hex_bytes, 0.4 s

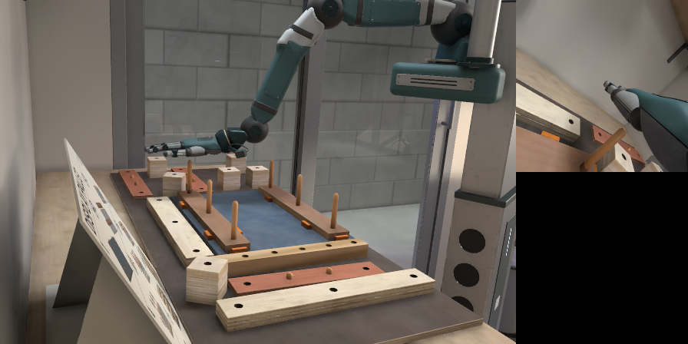R -195 319 1232, -47 88 -4, -88 -47 -7, 29, tips 55 104 74, 27 143 97, 4 154 102. Base. Camera 414, 1 24 97, 100 -5 0

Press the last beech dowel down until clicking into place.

7DE7339A17EA800801B03800800800800800800800800800800800800
